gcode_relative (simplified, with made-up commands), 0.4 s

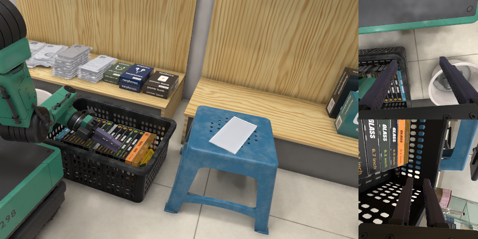R 376 -287 162, 1 -93 -37, 1 -37 93, 19. L 277 62 296, 0 0 -100, 0 100 0, 80. Camera -315 -632 796, 82 17 -55, 28 -95 12

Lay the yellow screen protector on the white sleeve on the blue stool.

T1 G91 G1 X-2.3 Y-23.7 Z-27.7 A12.1 B-0.2 C-1.1 S27.0
